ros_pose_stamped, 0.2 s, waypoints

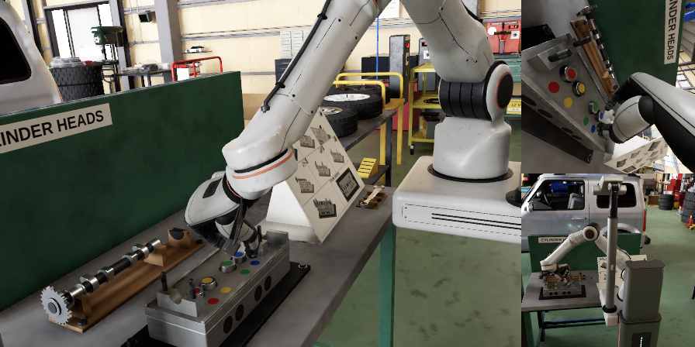R 418 407 98, 2 -57 -82, 100 -1 3, 21, tips 22 36 177, 22 93 178, 9 64 89, -14 61 79, -32 60 72. Base. Camera -13 1051 476, 47 -83 -29, -88 -48 -6
pose: {position: {x: 0.4182, y: 0.4072, z: 0.0983}, orientation: {x: 0.682, y: 0.667, z: -0.202, w: 0.222}}
gripper: {position: 0.0214}
thumb: {thumb_x: 0.0215, thumb_y: 0.0359, thumb_z: 0.1766}
index: {index_x: 0.0221, index_y: 0.0934, index_z: 0.1777}
middle: {middle_x: 0.0092, middle_y: 0.0637, middle_z: 0.0890}
ring: {ring_x: -0.0136, ring_y: 0.0608, ring_z: 0.0792}
little: {little_x: -0.0325, little_y: 0.0597, little_z: 0.0718}
base: {forward: 0.0000, left: 0.0000, turn_left: 0.000}

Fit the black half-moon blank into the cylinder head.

pose: {position: {x: 0.4188, y: 0.4072, z: 0.1115}, orientation: {x: 0.682, y: 0.667, z: -0.202, w: 0.223}}
gripper: {position: 0.0196}
thumb: {thumb_x: 0.0221, thumb_y: 0.0374, thumb_z: 0.1764}
index: {index_x: 0.0221, index_y: 0.0944, index_z: 0.1777}
middle: {middle_x: 0.0092, middle_y: 0.0627, middle_z: 0.0970}
ring: {ring_x: -0.0146, ring_y: 0.0598, ring_z: 0.0842}
little: {little_x: -0.0305, little_y: 0.0567, little_z: 0.0778}
